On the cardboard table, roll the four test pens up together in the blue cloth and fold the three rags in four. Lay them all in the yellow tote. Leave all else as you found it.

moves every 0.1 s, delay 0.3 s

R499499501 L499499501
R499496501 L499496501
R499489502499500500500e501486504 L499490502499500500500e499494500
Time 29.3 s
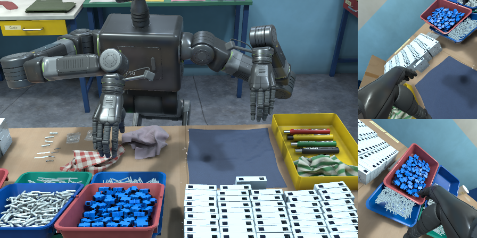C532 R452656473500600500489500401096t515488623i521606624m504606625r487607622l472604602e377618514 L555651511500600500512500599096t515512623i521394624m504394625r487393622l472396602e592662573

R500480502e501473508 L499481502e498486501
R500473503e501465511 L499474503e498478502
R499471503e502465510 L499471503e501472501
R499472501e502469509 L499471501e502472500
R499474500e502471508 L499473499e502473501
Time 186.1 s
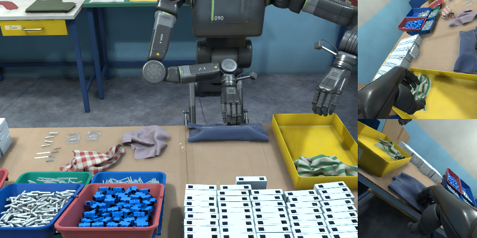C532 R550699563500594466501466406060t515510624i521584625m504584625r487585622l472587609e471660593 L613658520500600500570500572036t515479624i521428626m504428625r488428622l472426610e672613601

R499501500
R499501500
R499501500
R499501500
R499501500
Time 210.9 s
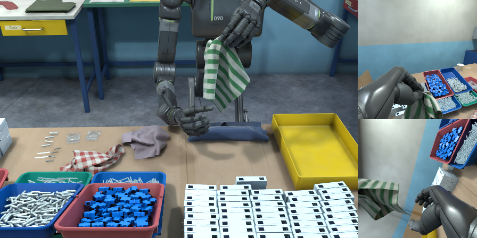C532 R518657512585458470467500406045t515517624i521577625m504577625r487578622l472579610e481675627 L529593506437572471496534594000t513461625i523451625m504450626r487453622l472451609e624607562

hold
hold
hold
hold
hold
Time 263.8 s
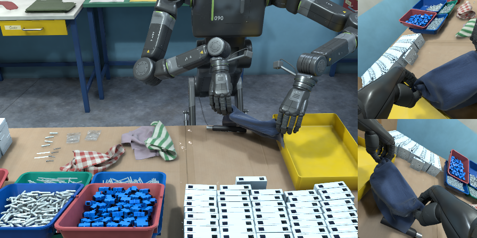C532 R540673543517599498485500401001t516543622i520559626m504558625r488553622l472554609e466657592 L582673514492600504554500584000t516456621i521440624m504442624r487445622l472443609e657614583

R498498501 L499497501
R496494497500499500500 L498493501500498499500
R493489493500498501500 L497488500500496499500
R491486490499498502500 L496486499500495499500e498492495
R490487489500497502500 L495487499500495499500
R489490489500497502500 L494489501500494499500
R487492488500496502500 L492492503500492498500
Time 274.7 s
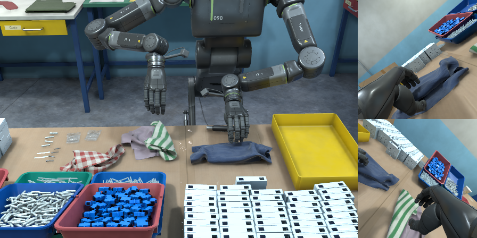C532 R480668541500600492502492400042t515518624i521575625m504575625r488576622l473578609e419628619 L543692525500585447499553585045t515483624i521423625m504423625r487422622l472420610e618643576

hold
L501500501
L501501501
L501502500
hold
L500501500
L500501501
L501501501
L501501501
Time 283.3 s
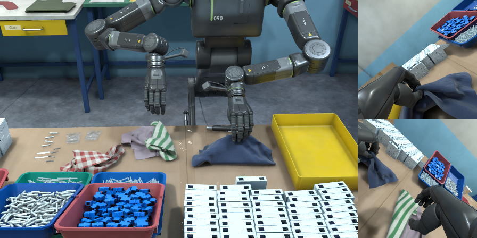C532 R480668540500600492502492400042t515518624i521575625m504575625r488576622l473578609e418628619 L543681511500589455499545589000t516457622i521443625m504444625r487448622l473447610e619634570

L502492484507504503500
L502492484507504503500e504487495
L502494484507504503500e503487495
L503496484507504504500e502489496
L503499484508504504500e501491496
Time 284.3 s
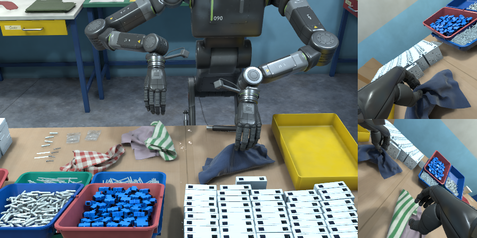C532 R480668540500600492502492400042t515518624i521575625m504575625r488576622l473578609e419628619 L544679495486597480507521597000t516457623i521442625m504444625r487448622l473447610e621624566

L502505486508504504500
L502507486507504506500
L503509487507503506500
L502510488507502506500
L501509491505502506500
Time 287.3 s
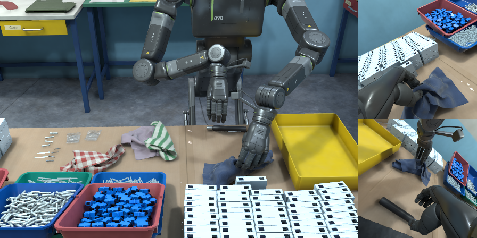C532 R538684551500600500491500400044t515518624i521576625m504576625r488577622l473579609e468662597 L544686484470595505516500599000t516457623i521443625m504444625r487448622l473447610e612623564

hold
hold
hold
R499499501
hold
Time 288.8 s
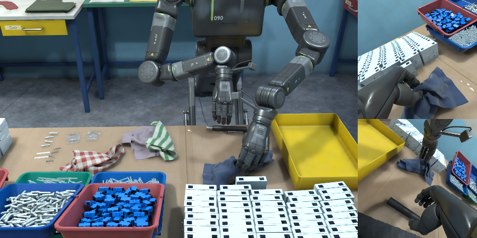C532 R540685551500600500491500400044t515518624i521576625m504576625r488577622l473579609e470662597 L544686484470595505516500599000t516457623i521443625m504444625r487448622l473447610e612623564

hold
hold
hold
hold
hold
hold
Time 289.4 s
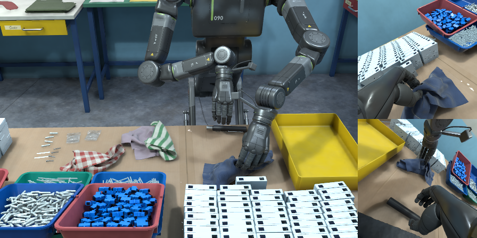C532 R540685551500600500491500400044t515518624i521576625m504576625r488577622l473579609e470662597 L544686484470595505516500599000t516457623i521443625m504444625r487448622l473447610e612623564

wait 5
R500505501t500501500i500499500m500499500r500498500l500499500
R500511501t501502500r500496500l500496500e496500502
R500514501t501508499i500496499m500498499
R500513500t501500500i500499500m500499500
R500513500499501500500t500507499i500496499m500497499
R500513501t500499501i500499501m500499501
R500514501t500503500i500498500m500499500
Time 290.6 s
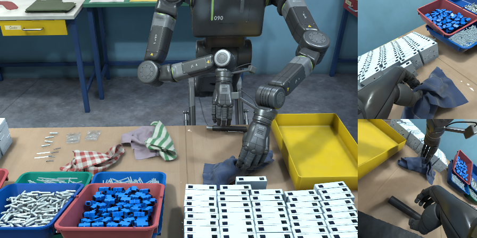C532 R540690551500600500491500400038t515522624i521574625m504575625r488573622l472575609e469663599 L544686484470595505516500599000t516457623i521443625m504444625r487448622l473447610e612623564

R500512500t501510498i500495499m500497499
R500507500t500498500i500501500m500499500
R500502501i500502501
Ri500503501
hold
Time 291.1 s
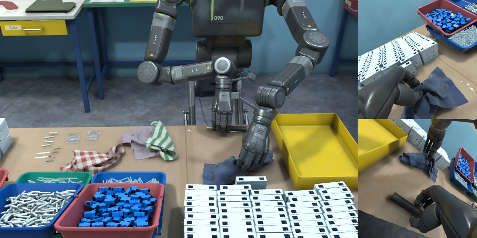C532 R540697551500600499490499401028t516528623i521569625m504572624r488573622l472575609e469664601 L544686484470595505516500599000t516457623i521443625m504444625r487448622l473447610e612623564

hold
Rt500504500i500494500m500495500r500495500l500496500
Rt500505500l500495500
Ri500494500m500495500r500494500l500495500
Rt500504500i500494500m500495500r500494500l500495500
Rt500503500i500494500m500495500r500494500l500495500
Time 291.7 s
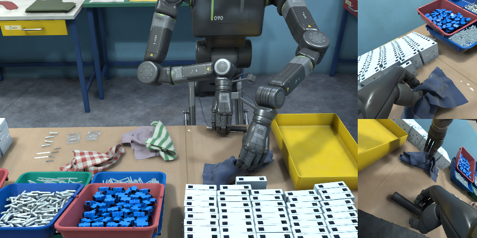C532 R540697551500600499490499401032t515523624i521569626m504570625r488570622l472573609e469664601 L544686484470595505516500599000t516457623i521443625m504444625r487448622l473447610e612623564

Rt500503500i500493500m500495500r500494500l500495500
Rt500499500i500499499m500495500r500494500l500495500
Rm500495500r500494500l500495500
Rm500494500r500500499l500495500
Rt500505499i500497499m500500499r500498499l500495500
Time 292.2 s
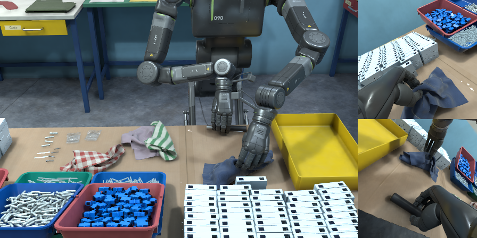C532 R540697551500600499490499401021t515526625i521562626m504562625r488562622l472565609e469664601 L544686484470595505516500599000t516457623i521443625m504444625r487448622l473447610e612623564

Rt500512498i500494499m500500499
Rt501517496i500492498m500498498
Rm500496498r500498499
Rt500515496i499492498m500495498r500497499l500499500
hold
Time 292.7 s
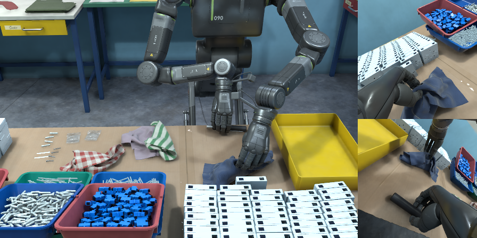C532 R540697551500600499490499400020t516526624i521561625m504561625r488559622l472558609e469664601 L544686484470595505516500599000t516457623i521443625m504444625r487448622l473447610e612623564

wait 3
R500494500
R500489500
R500485500
R500485500501500500500
R500484499
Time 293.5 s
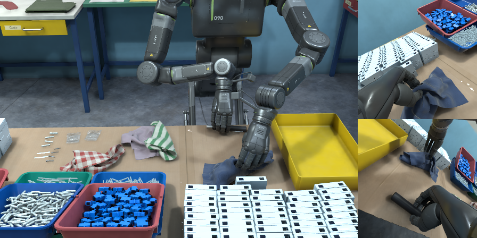C532 R540696551500600499490499400019t516527624i521561625m503560625r487559622l472557609e469664601 L544686484470595505516500599000t516457623i521443625m504444625r487448622l473447610e612623564

R498484499
R491483498500499500500e491494493
R484482497500498500500e484491494
R478480495500498500500e479490496
R475479495500498500500e478490498
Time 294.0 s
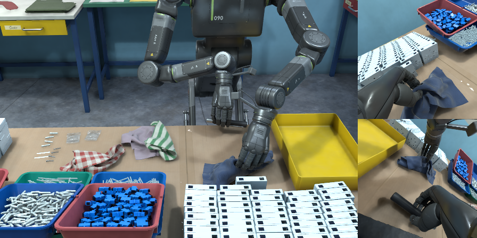C532 R539688550500600500490500400019t516527624i520561625m503560625r487559622l472557609e468662598 L544686484470595505517500599000t516457623i521443625m504444625r487448622l473447610e612623564

R473479494500498500500t499515496i500491497m501496499e476489498
R474479494500498500500e476488499
R473480494e475487500
R471481494499498500500
R468485495498498500500
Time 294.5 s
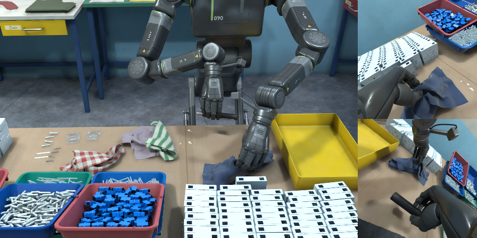C532 R527679548500600500494500400019t516527624i521561625m504560626r487559622l472557609e457657597 L544686484470595505517500599000t516457623i521443625m504444625r487448622l473447610e613623564

R466487495498498500500
R463490495498498500500
R463490494497498500500
R463490495497499500500
R463490495497499500500
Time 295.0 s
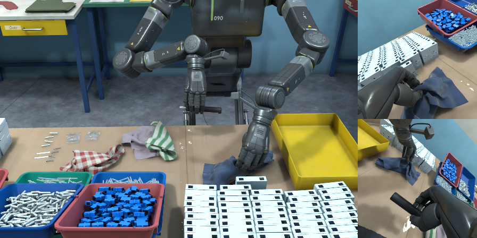C532 R511671545500600498497498400019t516527624i521561625m504560626r487559622l472557609e441649602 L544686484470595505516500599000t516457623i521443625m504444625r487448622l473447610e613623564

R463491494497498500500
R465491495497498500500e470471521
R477493497e480479513
Re493491505
hold
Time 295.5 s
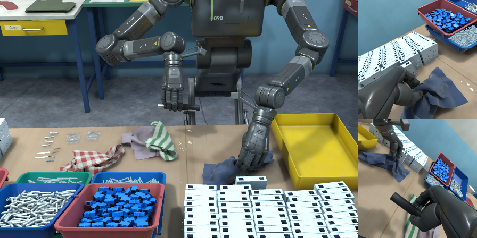C532 R491667541501600493501493400019t516527624i521561625m504560626r487559622l472557609e425636613 L544686484470595505516500599000t516457623i521443625m504444625r487448622l473447610e613623564

hold
hold
hold
hold
hold
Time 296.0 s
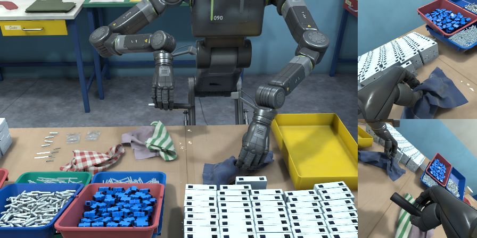C532 R488666541501600492501492400019t515527624i521561625m504560626r487559622l472557609e423634615 L544686484470595505516500599000t516457623i521443625m504444625r487448622l473447610e612623564

R502499501
hold
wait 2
L501496508498500499500
L501494515496500499500
Rt498514496i500491497r501497499 L502493518494499499500e522498503
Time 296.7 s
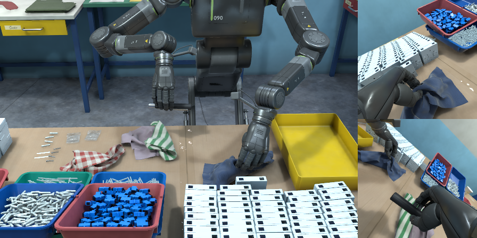C532 R488666541501600492501492400019t515527624i521561625m504560626r487559622l472557609e423634614 L544686484470595505516500599000t516457623i521443625m504444625r487448622l473447610e612623564

L502494518495499499500
L501495518495500499500
R500498501 L500497518496501499500
L500498518496501498500
L500499518497500498500
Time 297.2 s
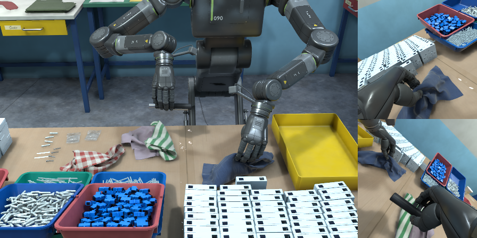C532 R488666541501600492501492400019t515527624i521560625m504560626r488559622l472557609e423635614 L544683492472596496516509598000t516457623i521443625m504444625r487448622l473447610e622623566

L500499518497500498500
L500499518497501498500
L500499518497501498500
L499499519497501499500
L500498518497500499500
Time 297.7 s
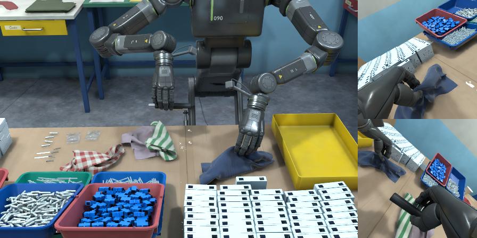C532 R488666541501600492501492400019t515527624i521560625m504560626r488559622l472557609e423635615 L544683500475596491517514598000t516457623i521442625m504444625r487448622l473447610e627626569

L500498519497500498500e507502504
L500499519497501498500e506502503
L501499517497501498500e505503504
L501499511e503503503
Le501500501
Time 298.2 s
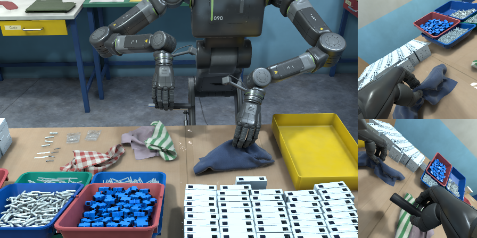C532 R488666541501600492501492400019t515527624i521560625m504560626r488559622l472557609e423635614 L544683510478596485519519596000t516457623i521442625m504444625r487448622l473447610e631628571

hold
Rt500515496i499491497m500497498 L500499501
L500499501499500500500
hold
hold
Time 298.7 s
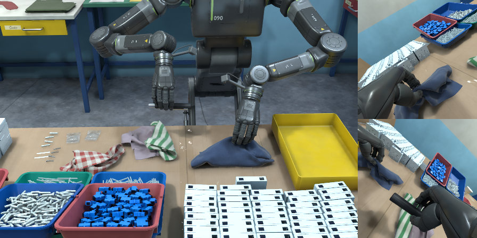C532 R488666541501600492501492400019t515527624i521560625m504560626r488559622l472557609e423634615 L544683511479596484519520596000t516457623i521442625m504444625r487448622l473447610e631629572

hold
L501499510499499500500
L500499519499498499500
L500499523499498499500
L500498523498498499500
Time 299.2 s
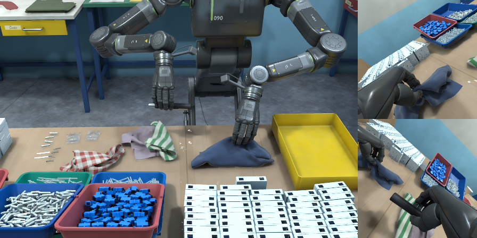C532 R488666541501600492501492400019t515527624i521560625m504560625r488559622l472557609e423634615 L544683514479596483518521596000t516457623i521442625m504444625r487448622l473447610e632630572

L501499523498498498500e502505504
L500499523498498498500e501504503
L500499522498498499500e500505503
L500500523498497499500e499507504
L500500523
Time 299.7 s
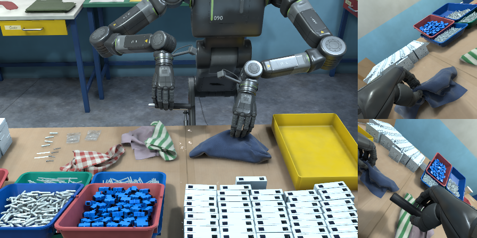C532 R488666541501600492501492400019t515527624i521560625m504560625r488559622l472557609e423634615 L544683524483596479516524596000t516457623i521442625m504444625r487448622l473447610e633633575

L499498522499498499500
L499499523498498498500
L499499523498498498500
L500499523498498499500
L500499523498497499500e495507502
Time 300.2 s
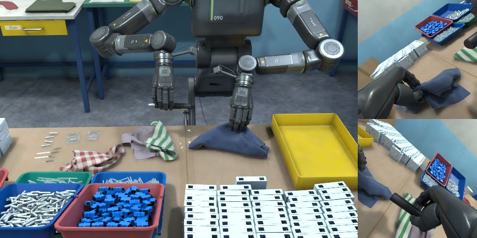C532 R488666541501600492501492400019t515527624i521560625m504560625r488559622l472557609e423634615 L543683535485596475512526596000t516457623i521442625m504444625r487448622l473447610e632637577

L500499522498497499500
L499499522499498498500
L499500523499498498500
L500499521498498499500
L500499514
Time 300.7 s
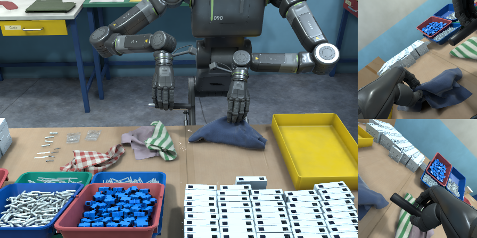C532 R488666541501600492501492400019t515527624i521560625m504560625r488559622l472557609e423634615 L543683547489595472509529595000t516457623i521442625m504444625r487448622l473447610e630641579

hold
hold
hold
hold
hold
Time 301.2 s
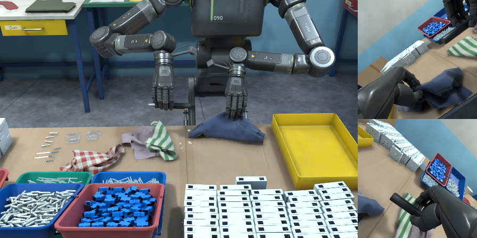C532 R488666541501600492501492400019t515527624i521560625m504560625r488559622l472557609e423634614 L543683552490595470507531595000t516457623i521442625m504444625r487448622l473447610e628644580

L502499500
Rt500514497i500490497m500498500
hold
hold
hold
L501504498497497498500
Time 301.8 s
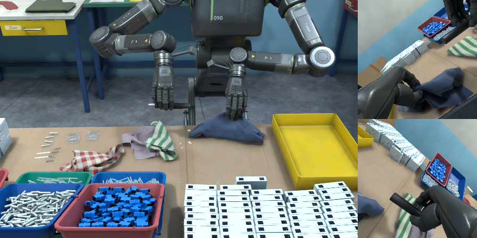C532 R488666541501600492501492400019t515526625i521560625m504560626r488559622l472557609e423634615 L543683552490595470507531595000t516457623i521442625m504444625r487448622l473447610e628644580

L500508496493495497500e489505499
L500511495492495497500
L500510494491495497500
L500511494492494497500
L500510495492494497500
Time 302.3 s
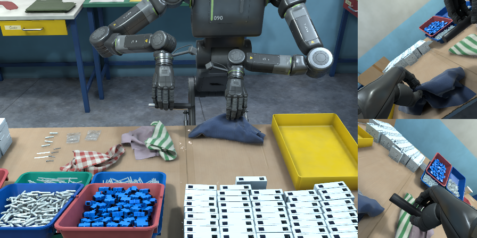C532 R488666541501600492501492400019t515526625i522560625m504560626r488559622l472557609e423634615 L543685550494593464504536593000t516457623i521442625m504444625r487448622l473447610e625646580

L500506497
L500502499498499500500
L501499500
hold
hold
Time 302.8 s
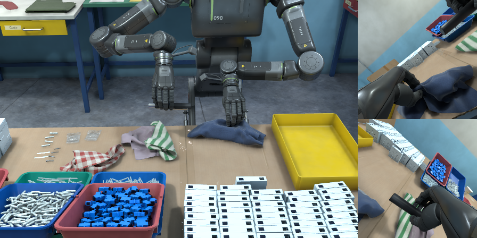C532 R488666541501600492501492400019t515526625i522560625m504560626r488559622l472557609e423634614 L543690547501588453499547588000t516457623i521442625m504444625r487448622l473447610e620649582

Rt501515496 Lt500491496i500508497m500502499r500499500l499499500
Lt499503500i500500499m500496500r500492500l499492500
Lt499515502i500491500m500488501r500486500l499485500
Lt499519502i500487500m500487500r500482500l499485500
Lt499516501r500488500l501489500
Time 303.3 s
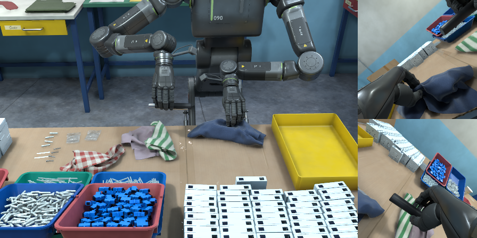C532 R488666541501600492501492400019t515526625i522560625m504560626r488559622l472557609e423635614 L543690547501588453499547588000t516458622i521443625m504443625r487446622l472444610e620649582

Ll501494499
hold
hold
hold
hold
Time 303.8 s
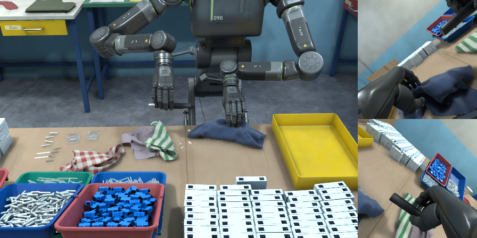C532 R488666541501600492501492400019t516526625i522560625m504560626r488559622l472557609e423634614 L543690547501588453499547588032t515477624i521430625m504430625r487429622l472427609e620649582

L501496505t500502500i500498500m500498500r500498500l500498500
L501492510
L501490513
L501490513e497500499
L501491513e498499498
L503491513501500500500
L504491513502500500500
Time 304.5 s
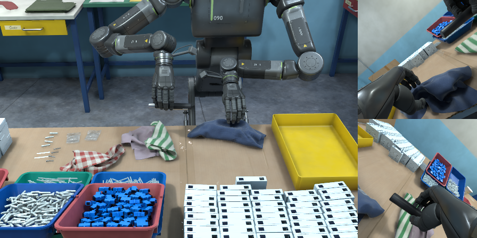C532 R488666541501600492501492400019t516526625i522560625m504560626r488559622l472557609e423635614 L543686552501588453499547588036t515479624i521428625m504428625r487427622l472426609e620650582

L505491513503500500500
L504491513503500500500
L504492512503500500500
L503495508
hold
